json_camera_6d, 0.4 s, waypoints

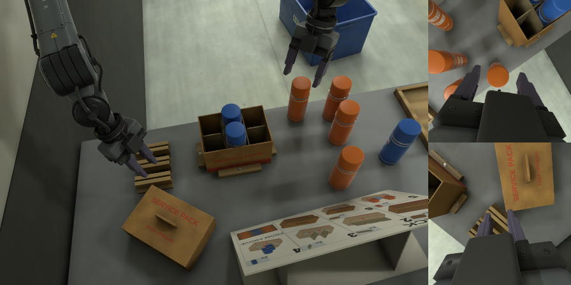R -165 56 785, 39 63 67, -50 76 -41, 30. L 227 -173 837, -13 76 64, -79 -47 39, 72. Base. Camera 819, -10 -53 -84
{"right": {"position": [-0.165, 0.056, 0.785], "rotation": [0.771, 0.176, -0.612, -0.501, 0.760, -0.413], "gripper": 0.030}, "left": {"position": [0.227, -0.173, 0.837], "rotation": [-0.594, 0.456, -0.662, -0.793, -0.468, 0.389], "gripper": 0.072}, "base": [0.000, 0.000, 0.000]}

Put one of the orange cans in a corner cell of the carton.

{"right": {"position": [-0.165, 0.057, 0.785], "rotation": [0.771, 0.176, -0.611, -0.501, 0.760, -0.413], "gripper": 0.030}, "left": {"position": [0.230, -0.161, 0.858], "rotation": [-0.594, 0.458, -0.661, -0.794, -0.468, 0.389], "gripper": 0.072}, "base": [0.000, 0.000, 0.000]}
